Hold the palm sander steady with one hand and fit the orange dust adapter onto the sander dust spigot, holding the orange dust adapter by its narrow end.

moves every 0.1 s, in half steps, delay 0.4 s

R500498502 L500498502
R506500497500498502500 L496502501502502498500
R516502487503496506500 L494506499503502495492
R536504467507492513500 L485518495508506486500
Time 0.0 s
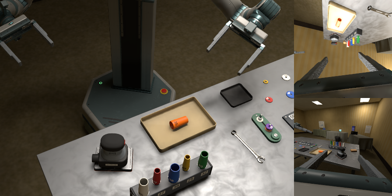C549 R406739516568517428427509433128e355769639 L575734503436538433576522439128e614764612

R561508444510486521496 L474530491512510479492
R579510424513482528500 L465544486517514470500
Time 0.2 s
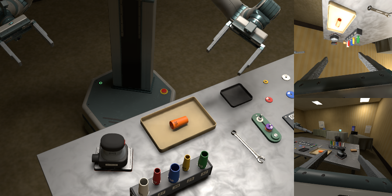C549 R406739516568517428427509433128e355769639 L575734503436538433576522439128e614764612

R591514412516480534500 L456558484522518463492
R597514409517478535500e512462313 L454564482524520457500
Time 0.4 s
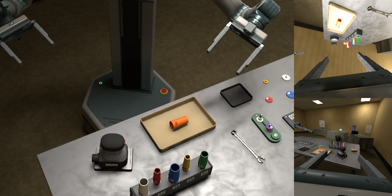C549 R407740515568519429427508432128e355769638 L575734503436539434576521439120e615764611

R601514408517478537497 L452568483526520454491
R600514406517478537500 L452568483528522452500
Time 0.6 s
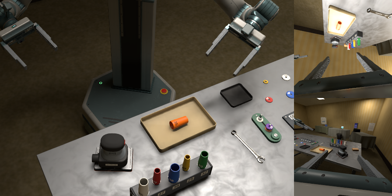C549 R413740510570524433430506429124e353767631 L573737502437546437576519437112e617762610

R600512406517478537500 L452568483528522452492e530416387
R598512406517478537500 L454568482528522452500e509430376
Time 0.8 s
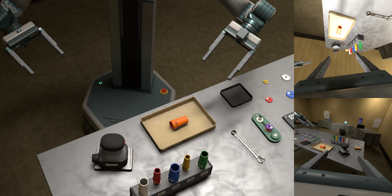C549 R420742503571534438434503425124e352765618 L569742500439556444574515434104e621757606

R598512406517478537496 L456566484526520452491e481454369
R598510406517478537500 L456564484526522452500
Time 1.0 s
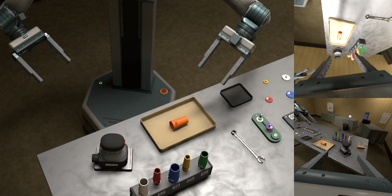C549 R428743495571543444438500421121e354762603 L565747498444567452572511431095e626751600

R599510408517476537500 L456562482526522452492
R596510407517476537500 L454560482528522452500e431482362
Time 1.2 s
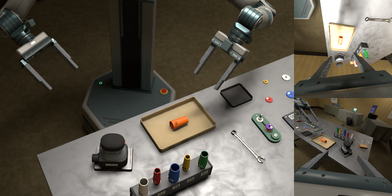C549 R436744487569553451443498418121e358758588 L561753497450578461568507427087e629743591

R596510407517478535496 L454560480528522452493e428472365
R595508409517478535500 L456560482526520454500e430464377
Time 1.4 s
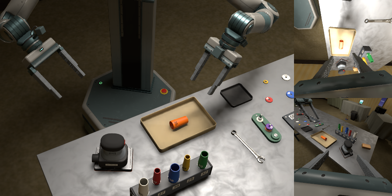C549 R444746480567562458449497414117e363752574 L557759495459586470565504424078e628739581

R593508409517478535500 L460566483522520457500e431466391
R586514417515480534500 L469568487518516466500e443470415
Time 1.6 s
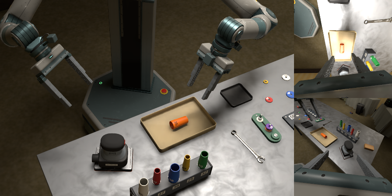C549 R452747472562570466455496411117e371745561 L554764493469593479560502420070e624738570

R580524426512482530500 L480568492512512477500e463476446
R570538440509486527500 L489566498508506486500e478490472
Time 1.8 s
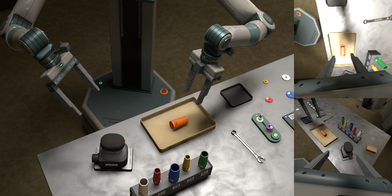C549 R460748464557578474461497408113e380737549 L550770491481597488556501417063e619736560

R553556459505490517500 L494560501
R536572477 L494554503
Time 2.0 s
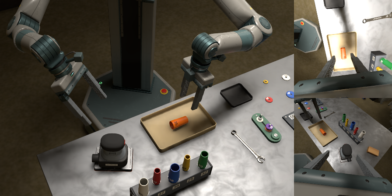C549 R467749456551584481468499405113e391728540 L547775490492600495551500414063e614733550

R521568490501498504500 L496540501
R512550498 L496528501
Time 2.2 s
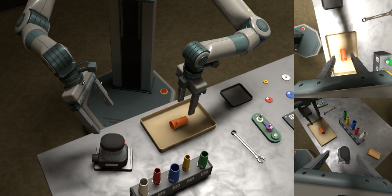C549 R474751450545588487473500404113e403719533 L546781489498600499548500412063e610731545

R506530501
L498506502
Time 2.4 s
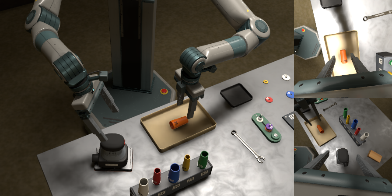C549 R478756447541591490476500403113e414713530 L546786489500600500548500412063e609731544

hold
hold
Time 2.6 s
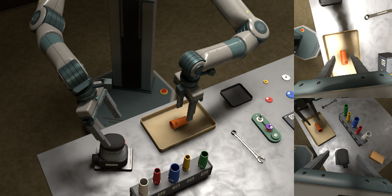C549 R480761446540591491476501403113e418713529 L545789489500600500548500412063e609732544

hold
L498498502
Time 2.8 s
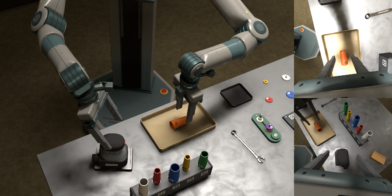C549 R480764445540591491476501403113e419714529 L545791489500600500548500412063e608733545

hold
L499498504
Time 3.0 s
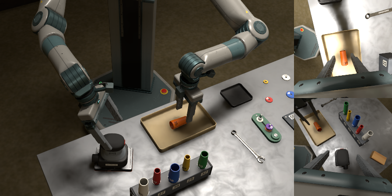C549 R480764445540591491476500403113e419714530 L545791489500600500548500412063e609733545

R497496507 L497496505
hold
R497496507
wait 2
